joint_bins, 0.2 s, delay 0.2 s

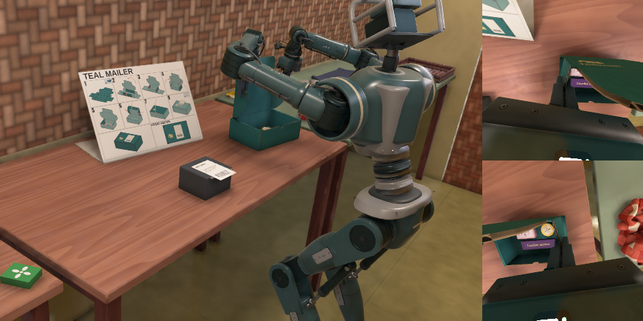R joints 93 31 -76 88 -94 98 47, 531 -135 190, 15 4 -99, 15 -99 -2, 2. L joints 106 25 -96 83 -81 88 50, 530 96 189, 13 -1 -99, -13 -99 0, 2. Torso joints 322. Base. Camera -705 1387 723, 62 -67 -41, -70 -71 10

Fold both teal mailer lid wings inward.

124 142 123 169 101 116 157 0 132 139 120 169 97 113 165 0 128 128 128 128
